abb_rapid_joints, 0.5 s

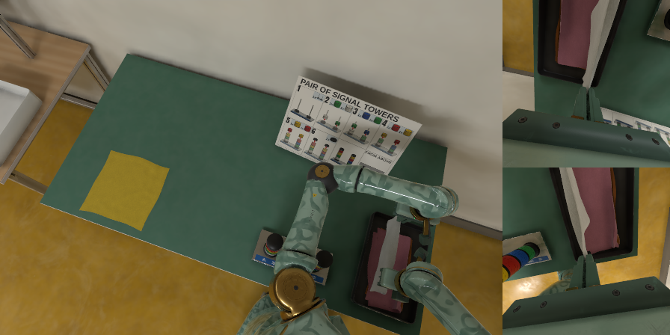R joints 132 -10 -104 92 145 -86 74, 364 121 995, 2 -1 -100, 70 -71 2, 2. L joints 96 49 -69 101 140 -136 -33, 512 260 993, 0 0 -100, -70 72 0, 2. Torso joints 252. Base. Camera 2 281 2005, 16 32 -94, 89 -45 0
T_ROB_R: MoveAbsJ [132.3,-10.4,-103.6,92.3,145.2,-85.9,74.4], vmax, fine, tool0;
T_ROB_R: g_MoveTo 2.3;
T_ROB_L: MoveAbsJ [95.9,48.7,-69.3,101.2,140.5,-136.2,-33.0], vmax, fine, tool0;
T_ROB_L: g_MoveTo 2.5;
Set_torso [251.9];
Set_base [0.0,0.0,0.0];

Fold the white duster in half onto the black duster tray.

T_ROB_R: MoveAbsJ [133.2,-12.4,-103.1,97.5,143.0,-81.4,79.5], vmax, fine, tool0;
T_ROB_R: g_MoveTo 3.6;
T_ROB_L: MoveAbsJ [93.7,54.1,-69.4,110.9,140.0,-133.0,-30.8], vmax, fine, tool0;
T_ROB_L: g_MoveTo 4.2;
Set_base [0.1,-0.1,0.0];
